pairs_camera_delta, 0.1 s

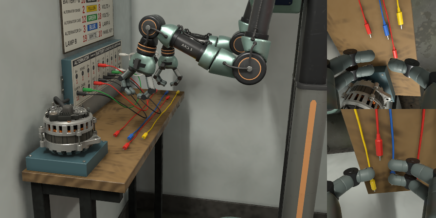R 21 -107 1828, 1 90 43, -97 -10 24, 17, tips 0 -18 129, 12 17 130, -12 17 130. L -94 -40 1295, -26 90 34, 82 39 -41, 18, tips 0 18 129, 12 -17 131, -12 -17 130. Base. Camera 501, 1 -95 -30

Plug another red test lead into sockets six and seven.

R: position x=-1 y=+0 z=-3 rotation rx=+0.1 ry=+0.0 rz=+0.0 grip=+1 thumb thumb_x=+0 thumb_y=+0 thumb_z=+0 index index_x=+0 index_y=+0 index_z=+0 middle middle_x=+0 middle_y=+0 middle_z=+0 | L: position x=-1 y=+2 z=-2 rotation rx=+0.1 ry=+0.0 rz=+0.0 grip=-1 thumb thumb_x=+0 thumb_y=+0 thumb_z=+0 index index_x=+0 index_y=+0 index_z=+0 middle middle_x=+0 middle_y=-1 middle_z=+0 | base forward=+0 left=+0 turn_left=+0.0
